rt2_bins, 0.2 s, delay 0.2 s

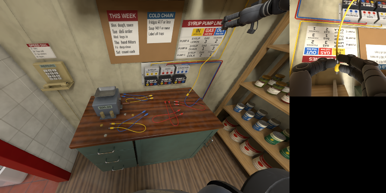R 812 -625 1540, 91 7 -40, -6 100 4, 3, tips 0 -15 160, 15 7 160, -15 13 161. Base. Camera 138 -21 1603, 75 -10 -65, -13 -99 -1

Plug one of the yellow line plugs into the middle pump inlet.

0 128 128 128 128 128 128 255 128 128 128 128 128 128 128 128 128 128 128 128
